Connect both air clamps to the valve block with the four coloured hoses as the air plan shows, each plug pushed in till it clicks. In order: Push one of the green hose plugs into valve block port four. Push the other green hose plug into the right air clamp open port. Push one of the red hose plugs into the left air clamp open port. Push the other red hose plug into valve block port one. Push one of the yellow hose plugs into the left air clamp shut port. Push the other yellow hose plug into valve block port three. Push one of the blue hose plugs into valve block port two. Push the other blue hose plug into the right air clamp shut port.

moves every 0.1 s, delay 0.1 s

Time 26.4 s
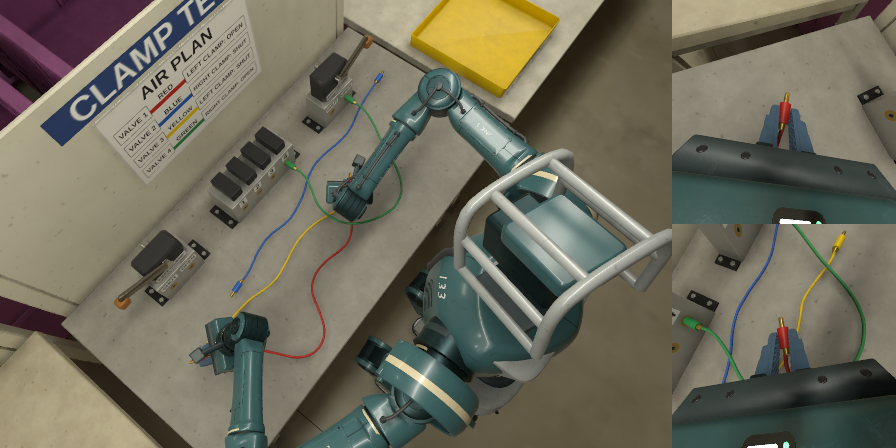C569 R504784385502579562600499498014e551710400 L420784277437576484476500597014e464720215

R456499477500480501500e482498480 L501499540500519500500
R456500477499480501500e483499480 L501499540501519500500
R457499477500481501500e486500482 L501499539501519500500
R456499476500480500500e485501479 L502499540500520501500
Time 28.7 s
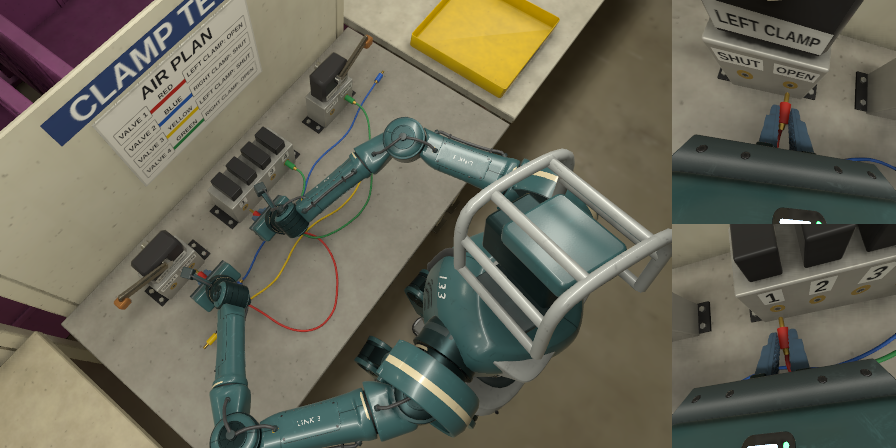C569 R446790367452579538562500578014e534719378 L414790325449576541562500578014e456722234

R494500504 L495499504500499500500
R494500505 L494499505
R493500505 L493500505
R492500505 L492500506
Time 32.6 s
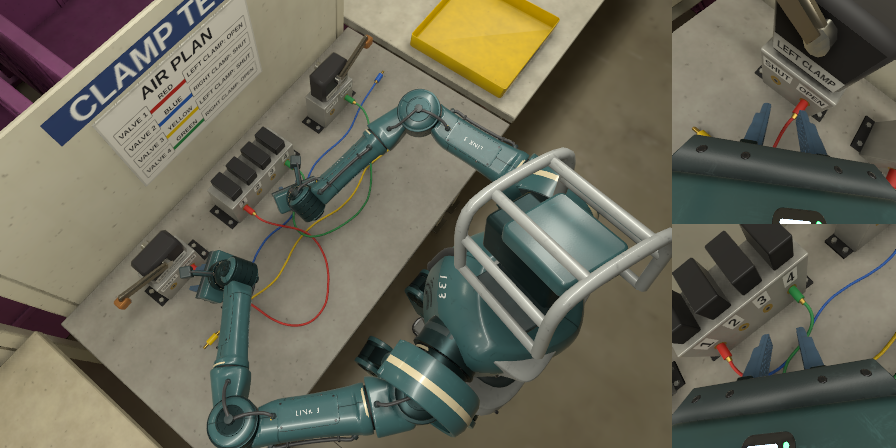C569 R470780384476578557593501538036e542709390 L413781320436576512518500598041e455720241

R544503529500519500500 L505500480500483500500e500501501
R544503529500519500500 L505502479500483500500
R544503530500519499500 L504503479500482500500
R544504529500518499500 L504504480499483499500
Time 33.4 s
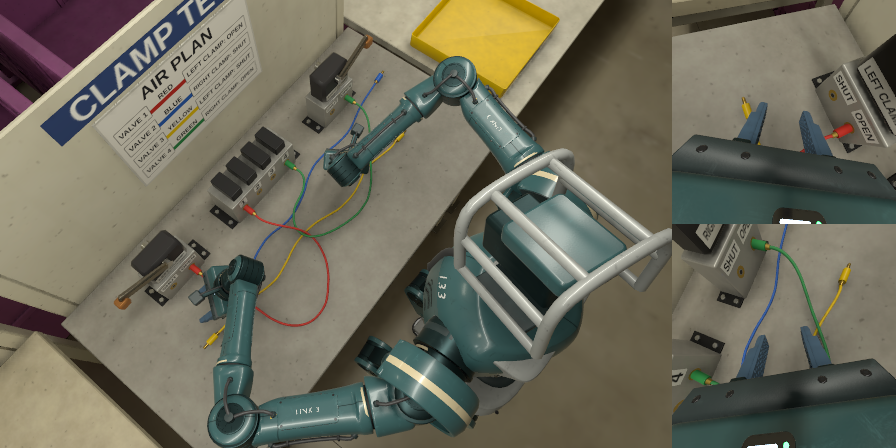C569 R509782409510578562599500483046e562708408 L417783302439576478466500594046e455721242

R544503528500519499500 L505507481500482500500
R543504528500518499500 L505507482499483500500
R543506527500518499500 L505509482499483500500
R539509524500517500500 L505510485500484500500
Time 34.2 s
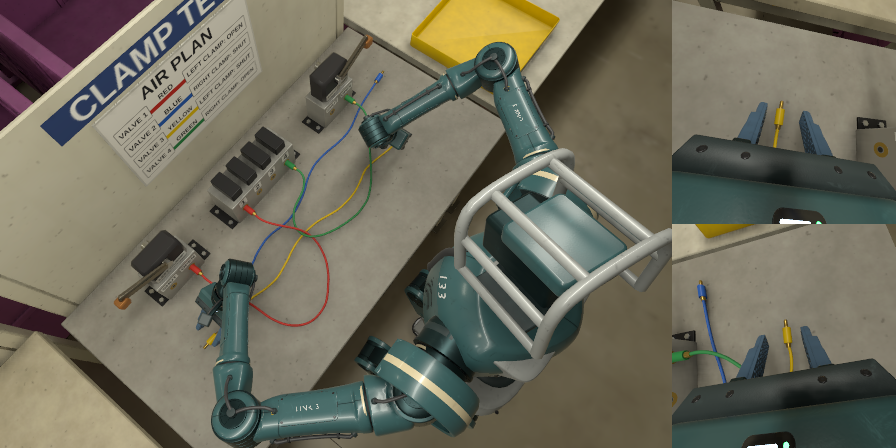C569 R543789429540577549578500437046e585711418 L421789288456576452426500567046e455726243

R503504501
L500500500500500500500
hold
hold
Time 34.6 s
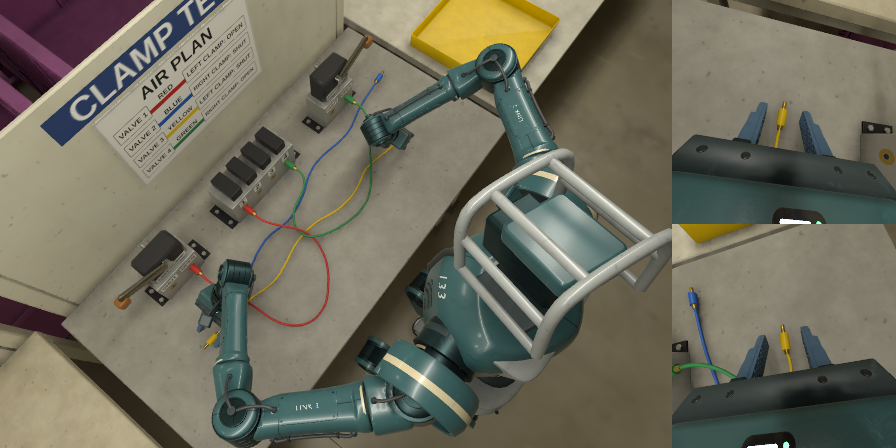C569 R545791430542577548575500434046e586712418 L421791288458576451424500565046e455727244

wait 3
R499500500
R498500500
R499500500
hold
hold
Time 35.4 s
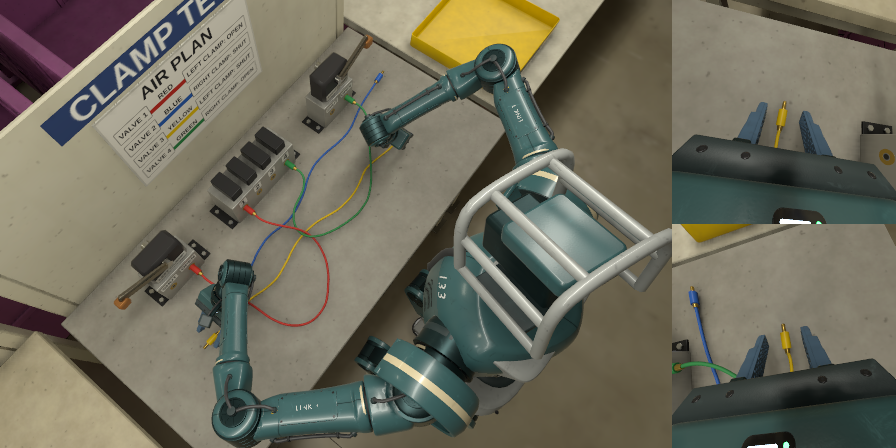C569 R544791430542577548575500434046e585712418 L421791288458576451424500565046e455727244

R499506501500500500479 L499506500500500500479
R499513502 L499513500500501500500
R499517502500501500500 L499518501
R499517501 L499518501e500503505
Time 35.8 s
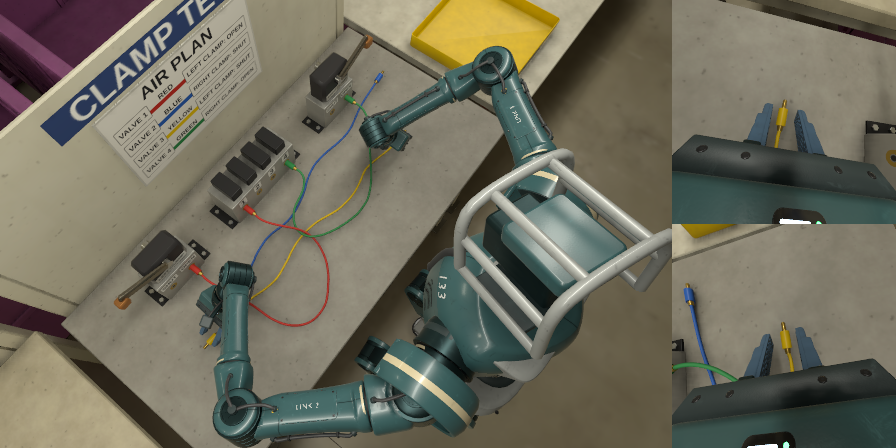C569 R544795430542577548575500434025e584715418 L420795288458576451425500566025e455729245

R500514501 L500515500e500503504
R500511500 L500511500
R500506500 L500507500
R500503500 L500504500
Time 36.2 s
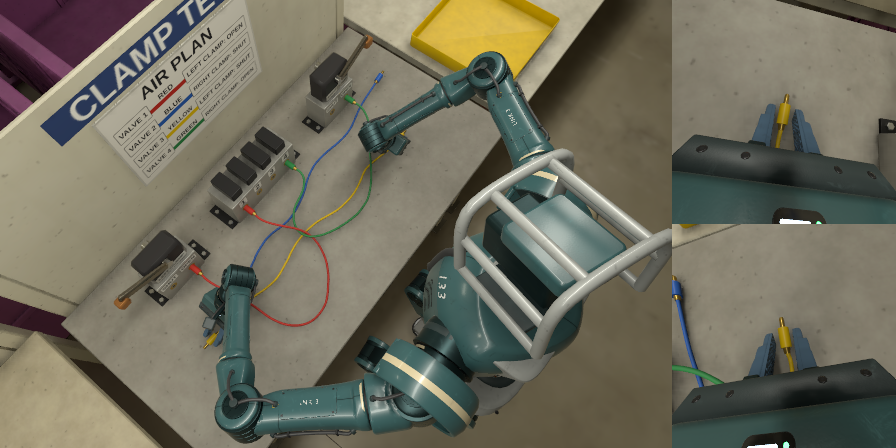C569 R544800431542577548575500434025e583717417 L420800288458576451425500566025e455730246

hold
L500500500
R500500500500500500475 L500500500500500501475
hold
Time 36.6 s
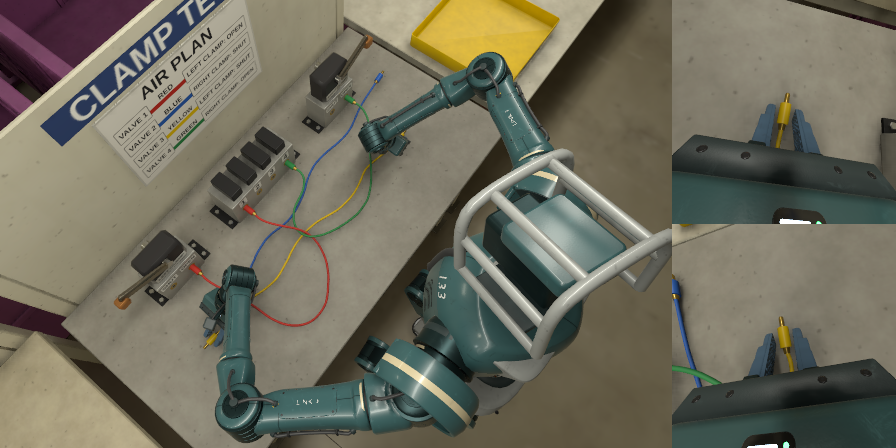C569 R544800431542577548575500434021e582718417 L420801288457576451425500566020e455730246

L500500500
hold
hold
hold
R498492500500495500500 L499496501500505500500
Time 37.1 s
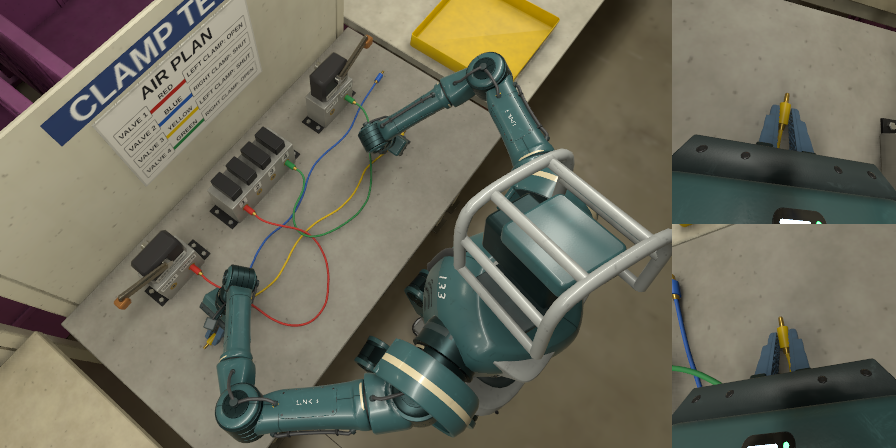C569 R544800431542577548575500434014e582718417 L420801288457576451425500566014e455730246

R496484499500490500500 L499493502500510499500
R492476496500486500500 L499490502501513499500
R487472493500483500500 L498488502501515500500
R479473487500482500500e496482498 L497485503500517500500
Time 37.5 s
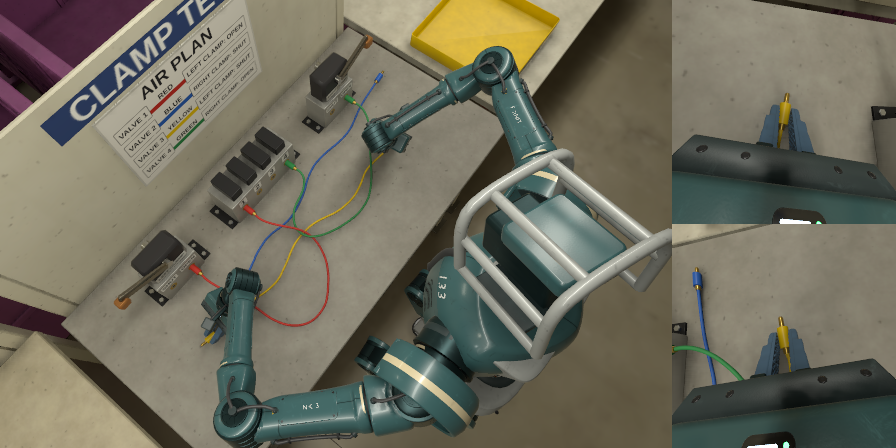C569 R541793430534577554585500447014e585714418 L420797289451577459436500577014e455728243

R472479482500482500500e486484495 L497485504500517500500
R468486478500482500500 L497485505500517500500
R465491477499482500500 L497485505500517500500
R465495475499481500500 L496484507500517500500
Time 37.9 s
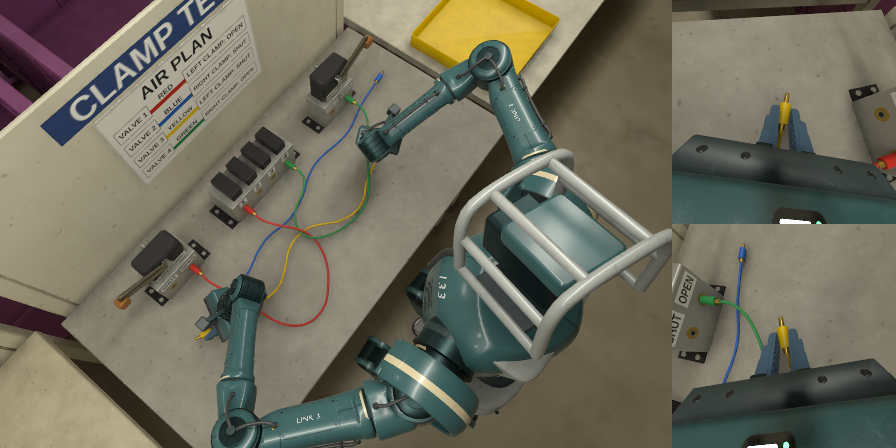C569 R528784422518577561596500472014e580707416 L419791291441576473458500591014e456724236

R465497475500482500500 L496486508500517500500
R465498475500482501500 L495487510500517500500
R464499475499481501500 L494489512500518500500
R465499475499482500500 L492493514500517500500
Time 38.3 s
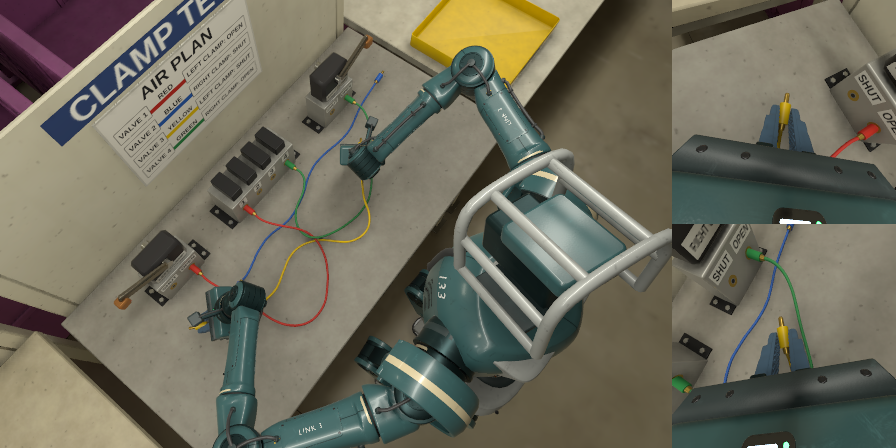C569 R511783410498578563600500504014e568707411 L416784295436576491486500599014e458720228

R465499474500482500500e478497487 L492495516500517500500e501494496
R465499475500481500500e480495487 L492498516500517500500
R464499475500481500500 L492501515501517500500
R465499474500482501500 L492505514501517499500
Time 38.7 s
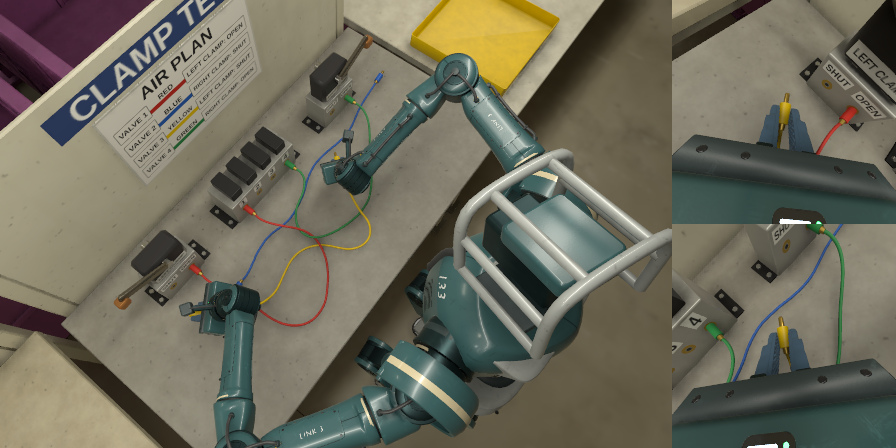C569 R497783401483578560596499528014e561706407 L413783301436576506509500600014e458719227

R465500473499482501500 L492508513500517499500
R465501474499482500500 L493510511500517500500
R465502475500481500500 L493511509500517500500
R465507479500481500500 L492510509500517500500
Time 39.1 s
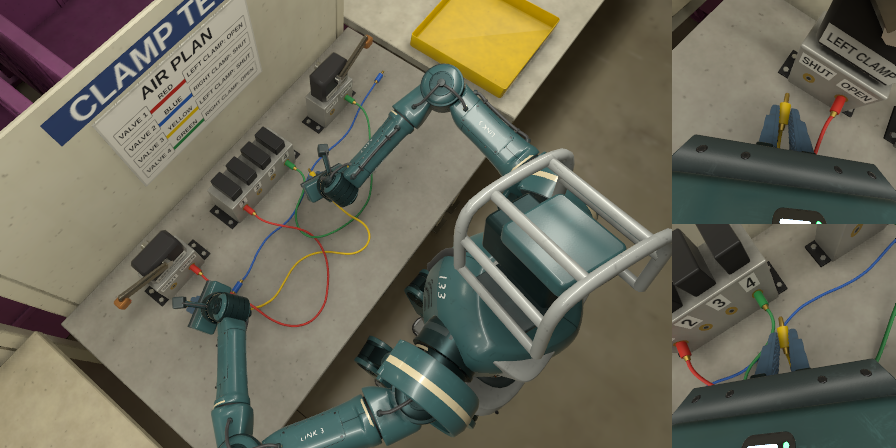C569 R479783388465578552583499556014e552707400 L410787307441577524538500593014e459720225

R467513486500482500500 L492509510500517500500
R473516497500483501500 L492505510500516500500e499497502
R478514507499485501500 L492502508500514500500
R485508510499490500500 L494499506500509500500
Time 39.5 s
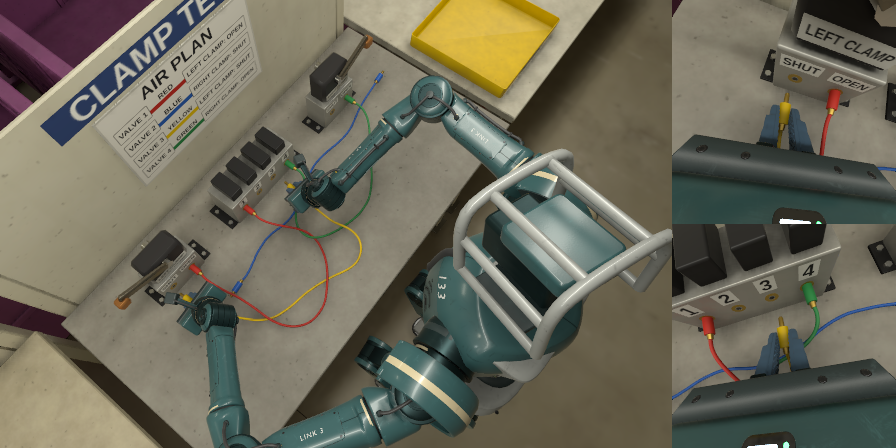C569 R467788385454578543568499574014e549711398 L406790311447577536557500582014e459720226

R491503508500495500500 L497499504500505500500
R496501504
L500500500
R500500500500500500500
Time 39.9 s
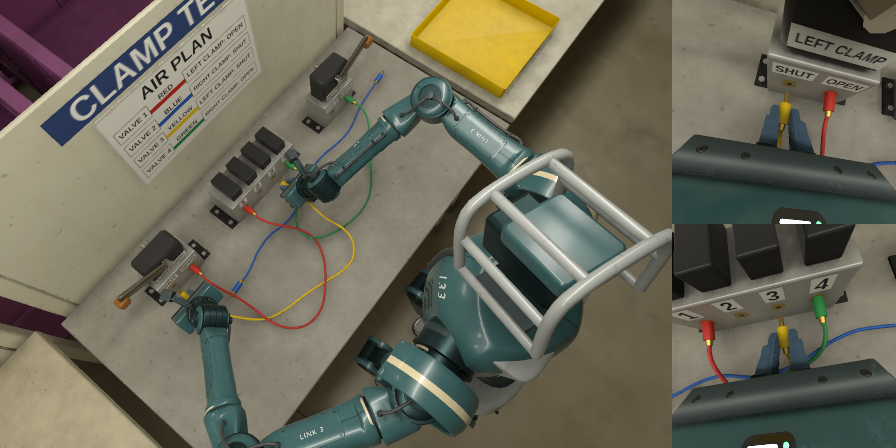C569 R464790388451578539562500578014e549713399 L405790313450577539562500579014e458719226

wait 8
R498500502 L498501501
R496500503501501501500 L496501503501501501500
R495500503 L496500504
R495500503 L495500504501500501500
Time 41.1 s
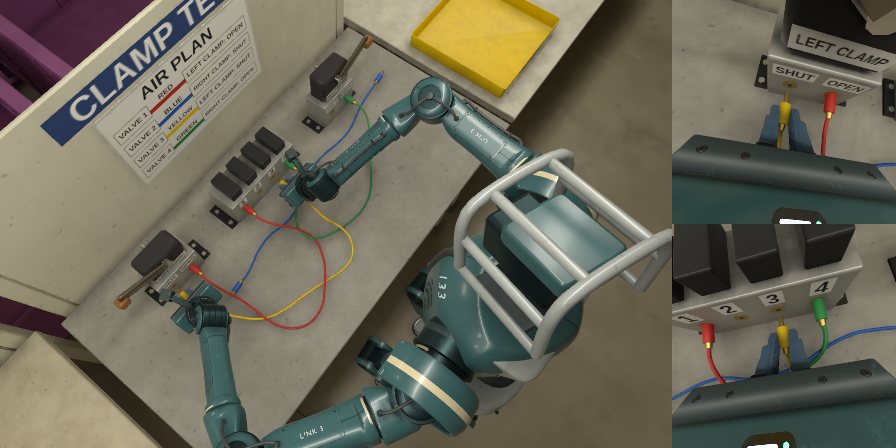C569 R463790389451578540563500578014e549713398 L404790313450576540563500578014e458720227

R495499503 L494500504
R494500504 L494500504
R493500505e496498496 L494499505
R492500506500501501500 L493499506
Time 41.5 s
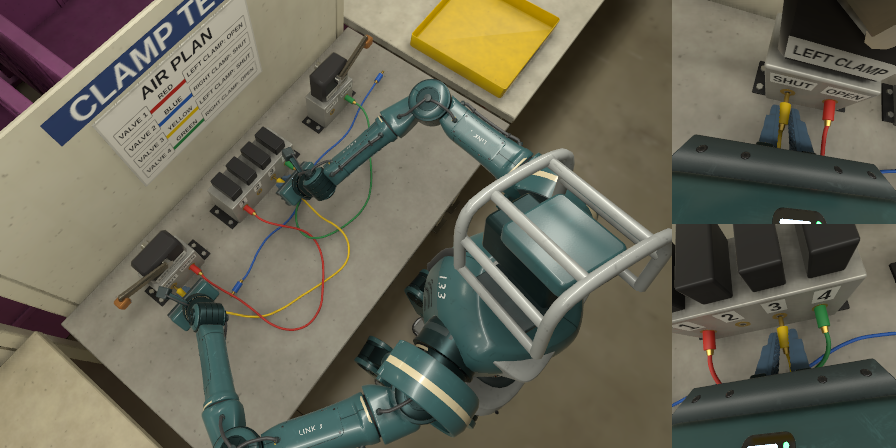C569 R461790391451577540563499578014e548714397 L402790315449576541562500578014e458720229

R492499507 L492500506
R490499508 L490500508
R488499509 L488499509
R486499511 L487499510
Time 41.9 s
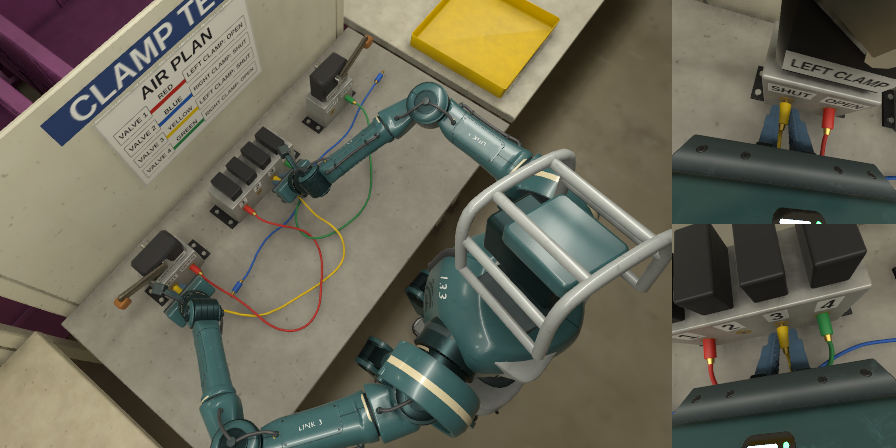C569 R458790392451578540563500577014e547714396 L400790317450576540562500578014e457720232

R487499511 L487499510
hold
R495499505 L495499504
R498499502 L499499501
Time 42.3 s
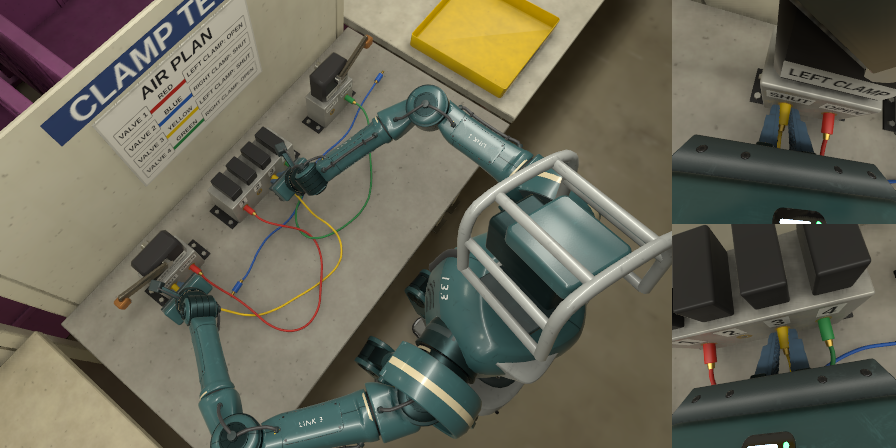C569 R457790393452579539563500577014e546714395 L399790318450577539562500578014e456720234

R501499500 L501499499
R502499500501500501500 L502499499
R502499500 L502499499
hold
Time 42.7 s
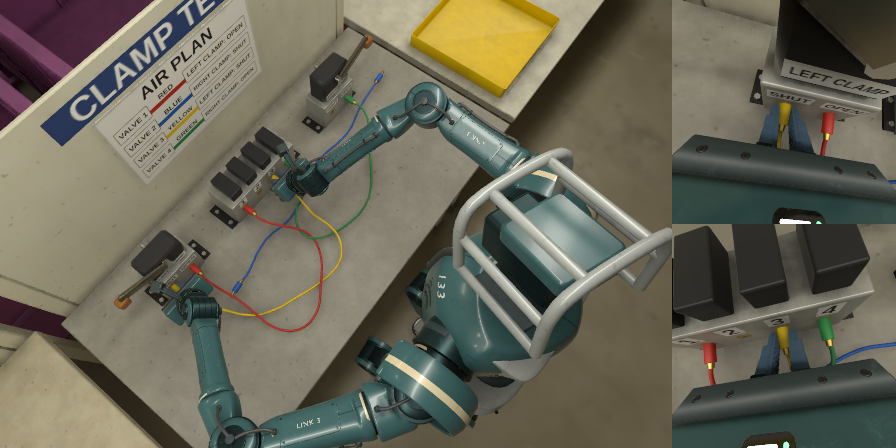C569 R457790393451577540563500577014e547714396 L399790318449576541562500578014e456720232

hold
R502499499500500500521 L502499498500500500521
hold
hold
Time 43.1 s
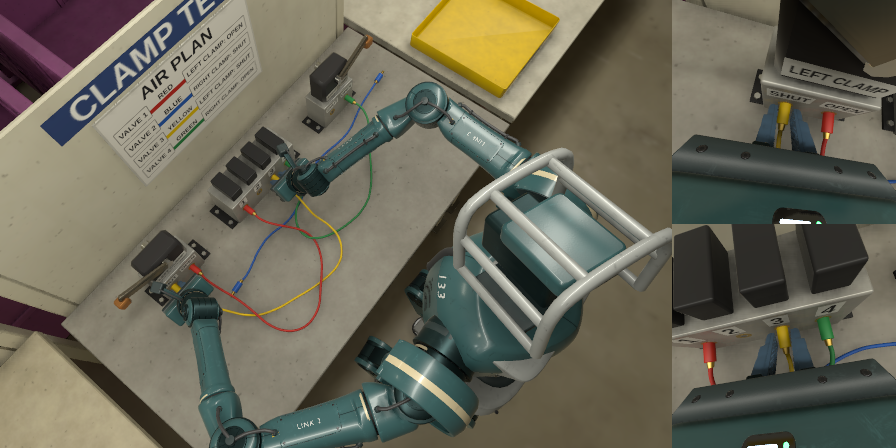C569 R458790393451577540563500577029e547714396 L400790317449576541562500578028e457720232

hold
hold
R500500500
R503496498500502500500 L501498499500497500500
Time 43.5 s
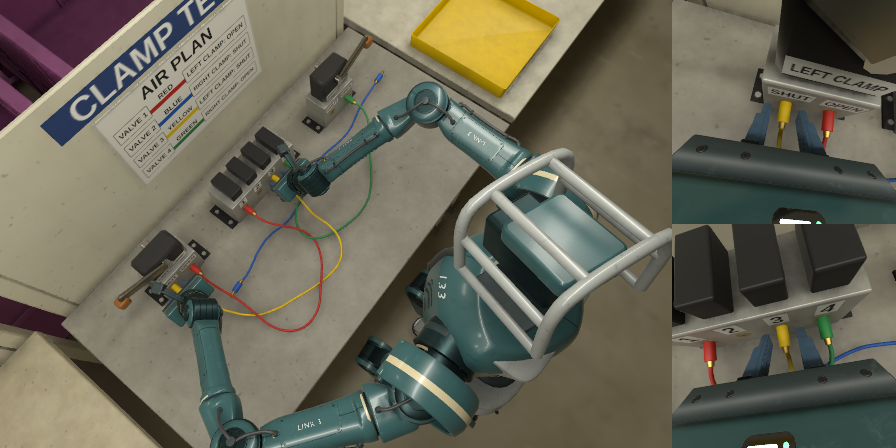C569 R458790393451577540563500577035e547714396 L400790317449576541562500578035e457720231

R508489495501505500500 L501496498500493500500
R517481496501509500500 L502492496500488500500
R527477500500512500500 L503488495500483500500e498494505
R534479511500514500500 L505486494500481500500
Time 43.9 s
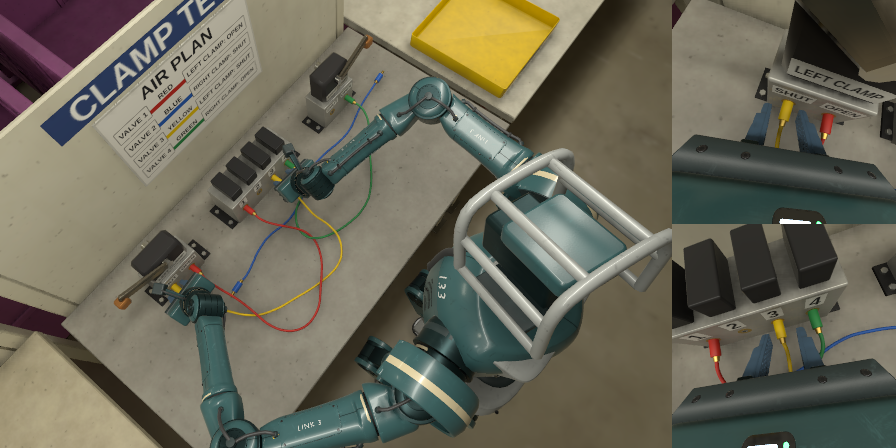C569 R463784391455577545570499571035e548710397 L400788316444576533551500586035e457720231

R539487524500515500500e521485517 L508486495500481500500
R541494534500515500500e526489520 L510488496500481500500
R540498538500514500500e528493520 L513490499500481500500
R539500541501514500500 L515494501499480500511
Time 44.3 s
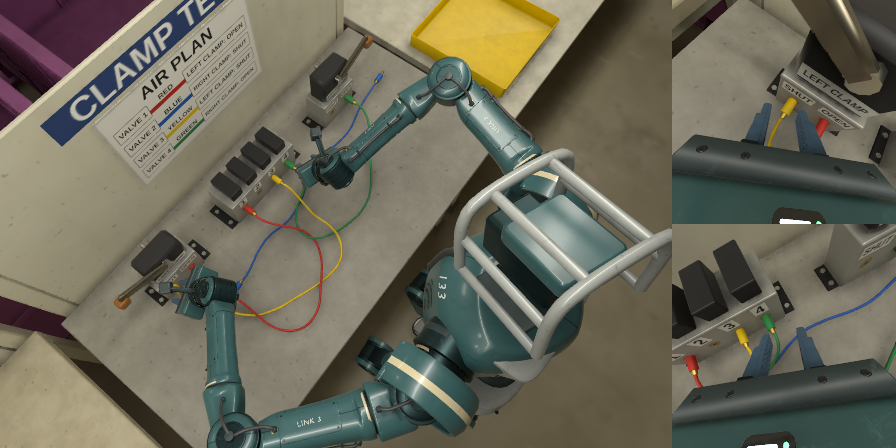C569 R483779404466577555585500552035e560704406 L405782314436576514521499598035e455718236

R538500541501514500500 L516497503499480500500
R538501540500515500500 L517500504500481500500
R537502539500514500500 L517501504500481500500
R537501539500514499500e528499512 L517502504500481500500
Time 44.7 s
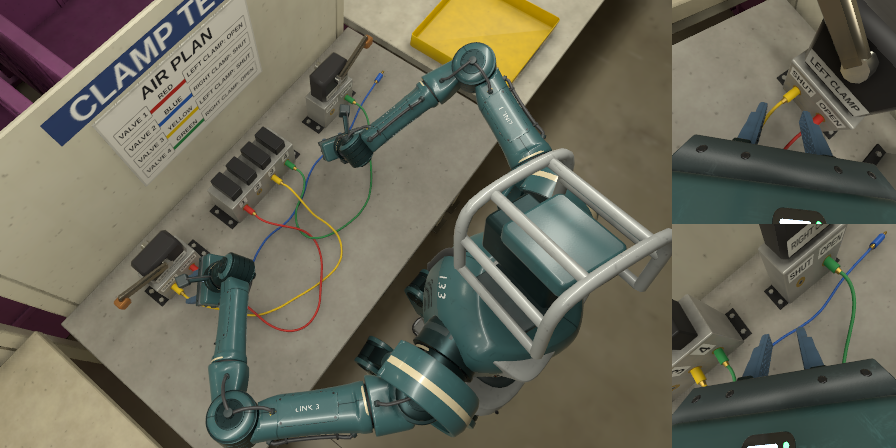C569 R500779421478576561594500533035e573704413 L412781315435576494491500600046e454719246

R537501540500514499500e527498510 L517502504500481499500
R537501539501514500500e528498509 L517503504500481499500
R538501538501514500500e529506509 L516504505500481500500
R537501539501514500540e532511509 L517504506500481500500
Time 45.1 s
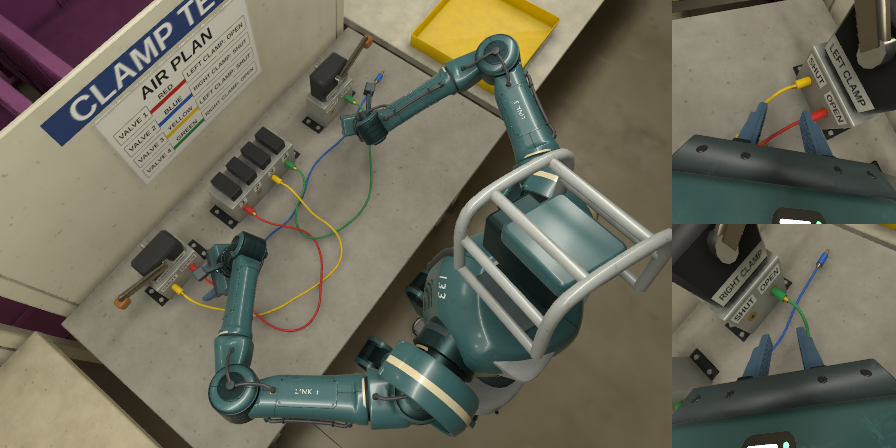C569 R517779438492576565599500512035e586704417 L419782317440576476463499593046e454721257

R536502540500514500540e529512507 L517505505499481500500
R534504542500515500540e521507504 L517506505499481500500
R531506543501514500540 L517506505500481500500
R527509544501514499538 L517508505500480500500
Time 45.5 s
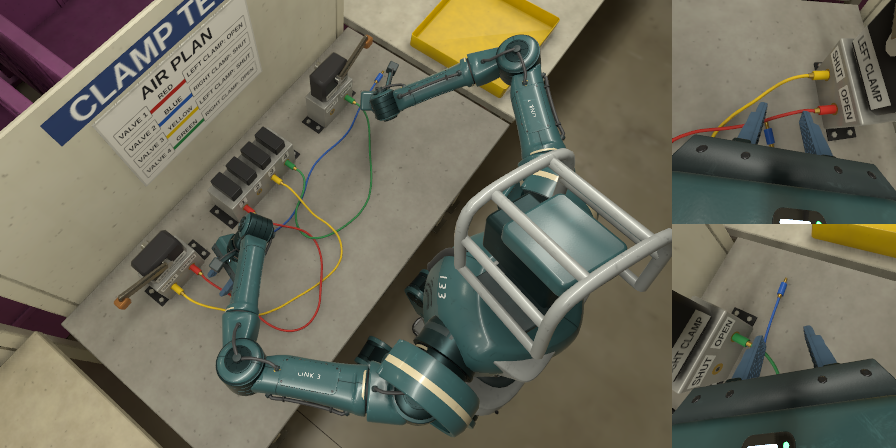C569 R530781453504576565600500493058e595707419 L426784318448576461440500580046e455724265

R521513545501514499500 L516509505500481500500e506504523
R511516543501513500500 L514510504500482500500e506500521
R504517537500512500500 L511510503500483500500e506501518
R500514527500509500500 L508509501500487499500e504500514
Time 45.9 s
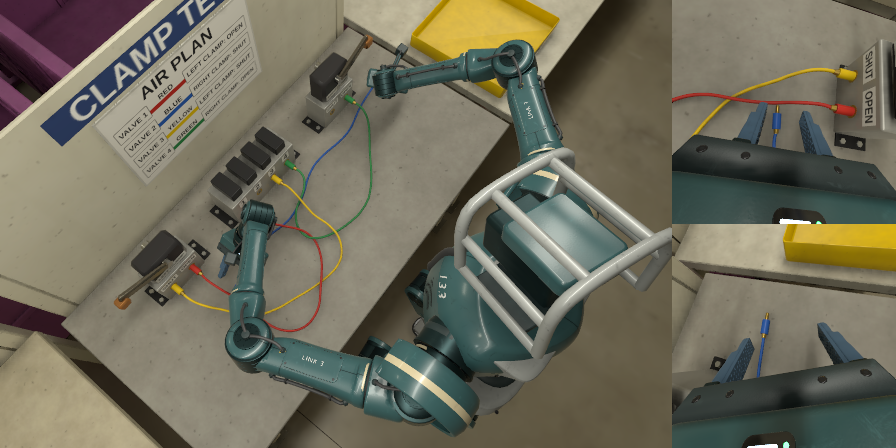C569 R539788474520576562595499470092e592713419 L433789320462576447418500558046e459727277

R499509518501505500500 L505506501500492500500e503499508
R499504510501502500500 Le501498504
R499502503500501501500 L501501500501499500500
hold
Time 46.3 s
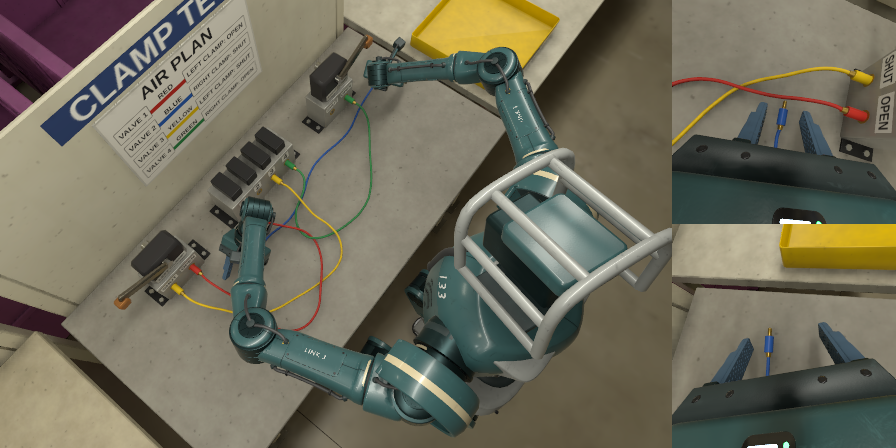C569 R539790479523575562594500465092e588716418 L435790320467576444414500551046e459726280

hold
hold
hold
R499506501 L499507500499501500479
R499513502 L498514500
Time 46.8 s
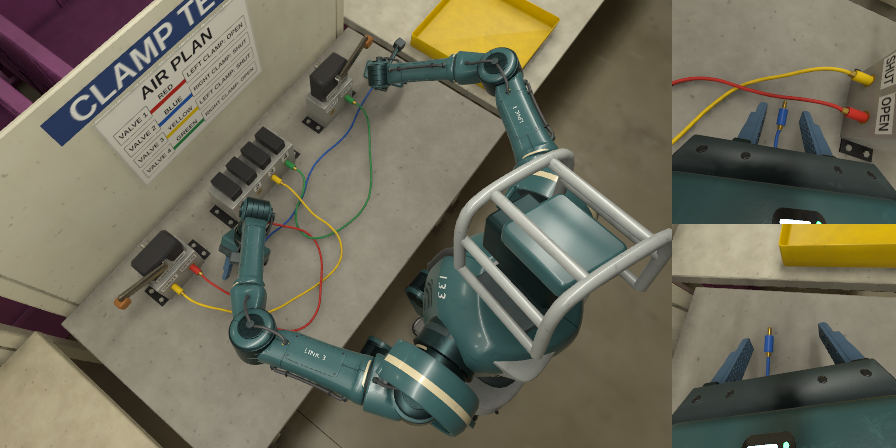C569 R539791479523575562594500465092e587716418 L434791320467576445414500551046e459727280

R499517502 L498518500500501500500
R500517501 L498518500
R500514500 L499515500
R500510500500500500495 L500512500
